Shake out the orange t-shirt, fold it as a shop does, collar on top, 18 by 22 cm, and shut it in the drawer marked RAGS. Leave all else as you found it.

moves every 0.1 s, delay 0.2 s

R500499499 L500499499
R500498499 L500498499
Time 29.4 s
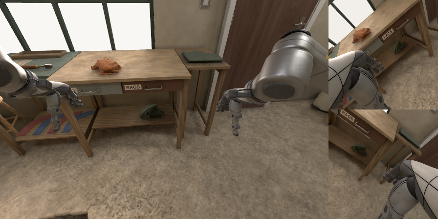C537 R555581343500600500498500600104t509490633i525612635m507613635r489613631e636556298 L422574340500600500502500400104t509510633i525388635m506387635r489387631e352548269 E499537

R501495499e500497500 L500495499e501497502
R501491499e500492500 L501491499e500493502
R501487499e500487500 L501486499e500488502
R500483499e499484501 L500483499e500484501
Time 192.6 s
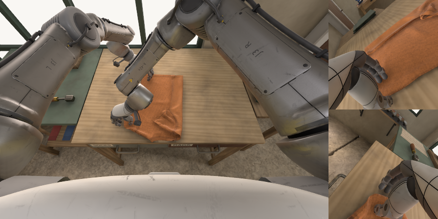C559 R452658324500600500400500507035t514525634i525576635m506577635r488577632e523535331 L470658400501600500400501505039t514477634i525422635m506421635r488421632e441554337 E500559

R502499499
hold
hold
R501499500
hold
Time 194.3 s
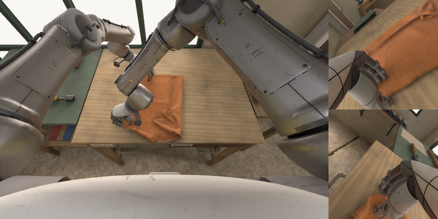C559 R453658324500600500400500507035t514525634i525576635m506577635r488577632e523535331 L470658400501600500400501505039t514477634i525423635m506422635r488421632e442555337 E500559

Rt501505500i500495500m500495500r500495500 Lt501496500i500505500m500505500r500506500
Rt501505500i500495500m500495500r500495500 Lt501497500i500505500m500505500r500506500
Rt501505500i500495500m500495500r500494500 Lt500497500i500505500m500505500r500506500
R501500499t501505500i500495500m500495500r500494500 Lt501497500i500506500m500505500r500506500
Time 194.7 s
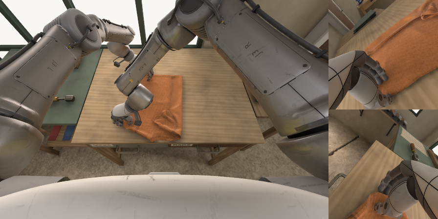C559 R453658324500600499400500507025t515530634i525571635m506571635r488571632e523535331 L470658400501600500400501505029t515472634i525427636m506427635r488427632e442555337 E500559

Rt501505500i500495500m500495500r500494500 Lt501496500i500506500m500505500r500506500
R501501499t501505500i500495500m500495500r500494500 Li500506500m500505500r500506500
Rt501506500i500494500m500495500r500494500 L500502497t501496500i500506500m500505500r500506500
Rt501506500i500494500m500494500r500494500 Lt501496500i500507499m500505500r500506500
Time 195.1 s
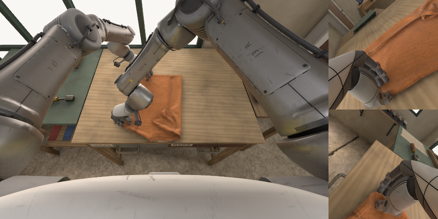C559 R453658324500600500400500507014t516535635i525564636m506565636r488563632e523535331 L470658400501600500400501505019t515468634i525433636m506433635r488435632e442555337 E500559

Rt501507500i500494500m500494500r500494500 L499502498t501496500i500507499m500505500r500506499
Rt501508499i500493499m500494499r500494499 Lt501496500i500506500m500505500r500506499
R500501499t501504499i500493498m500494499 Lt501496500i500505500m500505500r500505500
Rt501507498i499496499m500498499 Lt501496500i500506499m500505500
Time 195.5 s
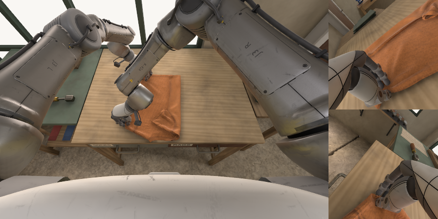C559 R453658324500600500400500507002t517539636i525557636m506557636r488555632e523535331 L470658400501600500400501505007t516463634i525441635m506440635r488444631e442555338 E500559

Rt502519494i498491497m500495498 Lt501496500i500506499m500505500
Rt504530489i496486494m499493496 Lt501495500m500505500
Rt505535485i495482492m499490495 Lt501494500i499504499m500505500
Rt504535485 Lt501491497i498505498m500503498
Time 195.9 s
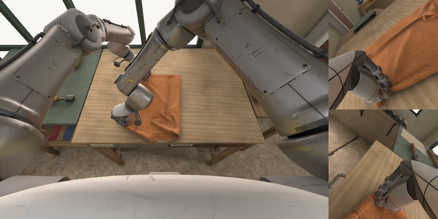C559 R453658324500600500400501507000t517540636i525555636m507556636r488552631e523535331 L470658400501600500400501505000t517461635i526445636m506445636r488448632e442555337 E500559

Rt504534485 Lt502479492i496512495m499507496
Rt504534485m499490495 Lt504469486i495517492m499510494
Rt504534485i493481492m499489495 Lt504467485i495518491
Rt504534485 Lt504467485
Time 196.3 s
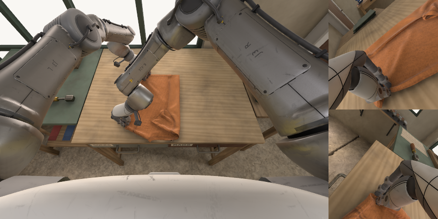C559 R453658324500600500400500507000t517542635i527555636m507556636r488552631e523535331 L470658400501600500400501505000t517460635i525447635m506447635r488448632e442555338 E500559

Rt504534485 Lt504468486m499510495
Rt504535484 Lt504468486
Rt505535484 Lt504468486
Rt505535484 Lt504468486
Rt505535484 Lt504469486i494517492
Rt505535484 Lt504469486
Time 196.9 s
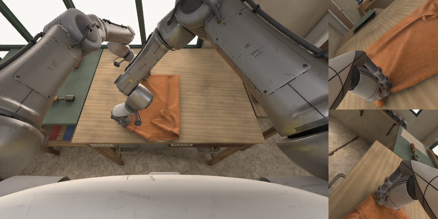C559 R453658324500600500400500507000t517542636i527554636m506555636r488552631e523535331 L470658400501600500400500505000t517458635i526448635m505447635r488448632e442555338 E500559

Rt505535484 Lt504469486
Rt505535484 Lt504470486i494515493
Rt505535484 Lt503470486
Rt505535484 Lt503471486
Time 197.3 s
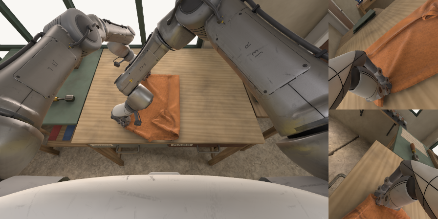C559 R453658324500600500400500507000t517542636i527554636m506555636r488552631e523535331 L470658400501600500400501505000t517456634i526451634m505447635r488448632e442555338 E500559

Rt505535484 Lt503470486
Rt505535484 Lt503470486
Rt505535484 Lt503470486
Rt505535484 Lt503470486
Rt505535484 Lt503470486
Rt505535484 Lt503470486
Rt505535484 Lt503470486
Rt505535484 Lt503470486
R502500499t505535484 L501501498t503470486
R504496499t505535484 L502498497t503470486
R507489498t505535484 L504495497t503470486
R510481498501500501500t504535484 L507491497t503470486
R513476498t504535484 L509486497t503471486
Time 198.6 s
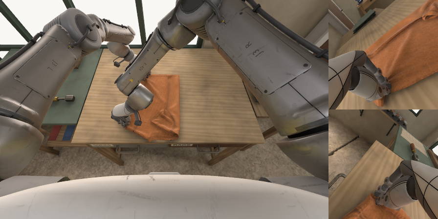C559 R453658324500600500400500507000t517542636i527554636m506554636r488552631e524535331 L470658400501600500400501505000t517456634i525450634m505447635r488448632e442555337 E500559

R515475497t504535484 L509485496500500501500t503471486
R517476496t504535484 L509486496t503471486
R519480497t504535484 L510489497t503471486
R523484497t504535484 L512490498t503471486
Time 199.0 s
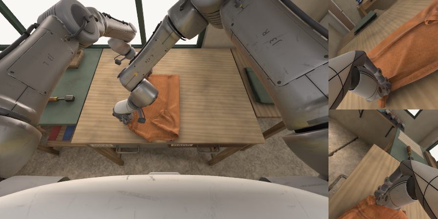C559 R458648323499600501400499507000t517542636i528554636m506554636r488552631e532526333 L473653399500600500400500505000t517456634i525450634m505447636r488448632e443547338 E500559

R525486497t504535484 L513492498t503471486
R527487497t504535484 L513492498t503471486
R527488497t504535484 L513492498t503471486
R525488496t504535484 L512492498t503471486
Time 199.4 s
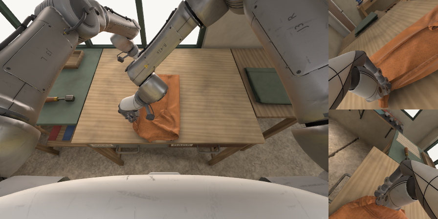C559 R468641323499600501400499507000t517542636i528554636m506554636r488552631e543521334 L478650398500600500400500505000t517456634i525450634m505447636r488448632e445544338 E500559

R520490496t504535484 L510494498t503471486
R515493497t504535484 L507495498t503471486
R508497498t504535484 Lt503471486
Rt504535484 Lt503471486
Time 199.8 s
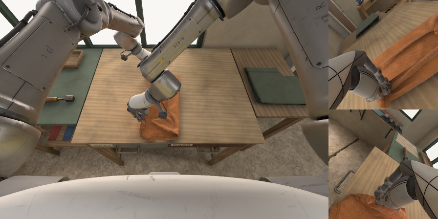C559 R476637322499600501400499507000t517542636i528554636m506554636r488552631e550518334 L482647399500600500400500505000t517456634i525450634m505447636r488448632e447543338 E500559

Rt504535484 Lt503471486
Rt504535484 Lt503471486
Rt504535484 Lt503471486
Rt504535484 Lt503471486
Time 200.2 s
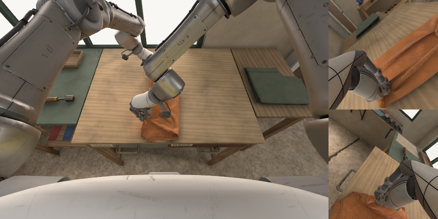C559 R478637322499600500400499507000t517542636i528554636m506554636r488552631e552517334 L483647398500600500400500505000t517456634i525450634m505447636r488448632e447542338 E500559

Rt504535484 L501499498t503471486
Rt504535484 Lt503471486
Rt504535484 Lt503471486
Rt504535484 L500498498t503471486
Rt504535484 Lt503471486
Rt504535484 Lt503471486
Rt504535484 Lt503471486
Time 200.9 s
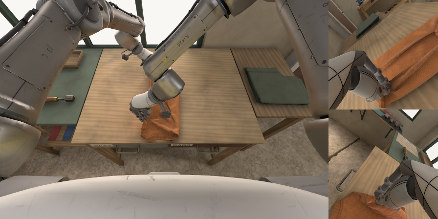C559 R478637322500600500400500507000t517542636i528554636m506554636r488552631e552517334 L483647398500600500400500505000t517456634i525450634m505447636r488448632e447542338 E500559

R502499499t504535484 L501499498t503471486
R505501499t504535484 L503500498t503471486
R510503498t504535484 L505501498t503471486
R517506497t504535484 L508502499t503471486
R521507497t504535484 L511502499t503471486
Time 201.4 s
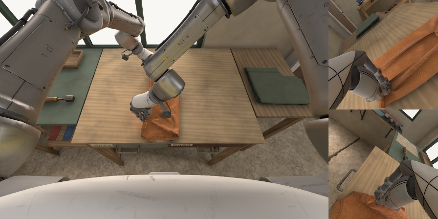C559 R479637322500600500400500507000t517542636i528554636m506554636r488552631e554518335 L483647398500600500400500505000t517456634i525450634m505447636r488448632e448542338 E500559

R523508497t504535484 L512502498t503471486
R522508497t504535484 L511502498t503471486
R521510497500500499500t504535484 L511503498t503471486
R519512497t504535484e518514501 L511505498t503471486
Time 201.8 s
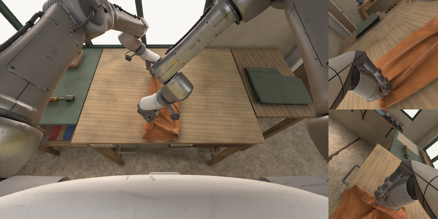C559 R486640321499600500400499507000t517542636i528554636m506554636r488552631e561521335 L487648398500600500400500505000t517456634i525450634m505447636r488448632e450544337 E500559

R517514497t504535484e519519501 L510507498t503471486
R515515498t504535484e520522501 L511508497t503471486
R515517498t504535484 L511508498t503471486
R514517497t504535484 L510508498t503471486
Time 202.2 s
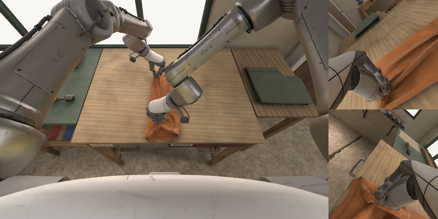C559 R494644321500600500400500507000t517542636i528554636m506554636r488552631e570526336 L491650398500600500400500505000t517456634i525450634m505447636r488448632e453546337 E500559

R511514497t504535484 L508507498t503471486
R507510498t504535484 L505505498t503471486
Rt504535484 L502502498500500499500t503471486
Rt504535484 Lt503471486
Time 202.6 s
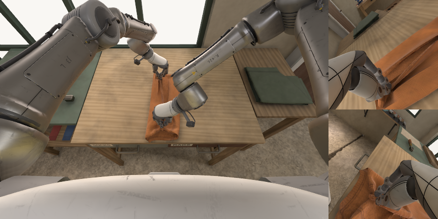C559 R500651320500600500400500507000t517542636i528554636m506554636r488552631e577535336 L495654398499600500400499505000t517456634i525450634m505447636r488448632e456551337 E500559

R500499499t504535484 Lt503471486
Rt504535484 Lt503471486
Rt504535484 Lt503471486
Rt504535484 Lt503471486
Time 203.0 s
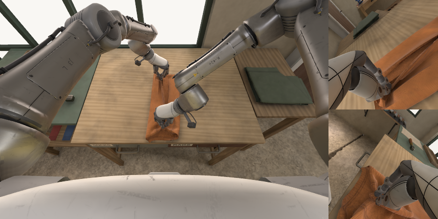C559 R501653320500600500400500507000t517542636i528554636m506554636r488552631e578536336 L496655398500600500400500505000t517456634i525450634m505447636r488448632e456552337 E500559

R499500498t504535484 Lt503471486
R498500498t504535484 Lt503471486
Rt504535484 Lt503471486
Rt504535484 Lt503471486
Rt504535484 Lt503471486
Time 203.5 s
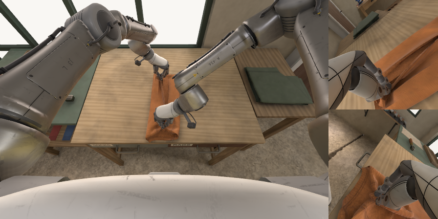C559 R500653320500600500400500507000t517542636i528554636m506554636r488552631e578536336 L496655398500600500400500505000t517456634i525450634m505447636r488448632e456552337 E500559

Rt504535484 Lt503471486
R499498499t504535484 Lt503471486
R498497499t504535484 L498497498t503471486
R496494499t504535484 L496495498t503471486
R494492499t504535484 L494493499t503471486
R492490499t504535484 L493493499t503471486
R491491499t504535484 L492493499t503471486
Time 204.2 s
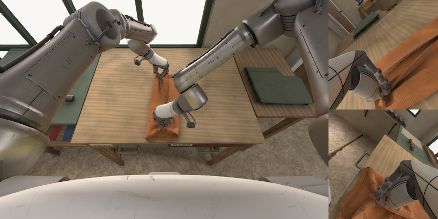C559 R499651320500600500400500507000t517542636i528554636m506554636r488552631e576534336 L495654398500600500400500505000t517456634i525450634m505447636r488448632e455550337 E500559

R491493500t504535484 L492495498t503471486
R491497500t504535484 L492497499501501501500t503471486
R491501500t504535484 L491500499t503471486
R492505499t504535484 L491502499500500500500t503471486
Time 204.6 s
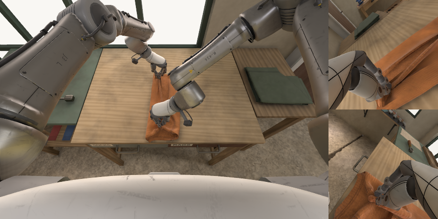C559 R496648320500600500400500507000t517542636i528554636m506554636r488552631e574532336 L493652398500600500400500505000t517456634i525450634m505447636r488448632e454548337 E500559

R492508499t504535484 L492504499t503471486
R493507499500500501500t504535484 L494504499t503471486
R496505499t504535484 L495503499t503471486
Rt504535484 Lt503471486
